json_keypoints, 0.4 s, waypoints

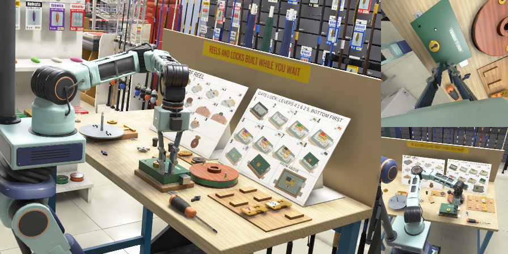R 296 -266 932, -1 0 -100, 98 -19 -1, 17. Base. Camera -475 -1557 1480, 53 81 -27, 85 -52 9
{"arm": {"points": [297.1, -266.4, 1052.2, 277.8, -262.9, 932.3, 314.2, -269.9, 932.0]}, "base": [0.0, 0.0, 0.000]}

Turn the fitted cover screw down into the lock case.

{"arm": {"points": [296.8, -265.9, 1053.9, 278.8, -273.5, 934.0, 313.1, -259.4, 933.7]}, "base": [-0.4, 0.3, 0.000]}
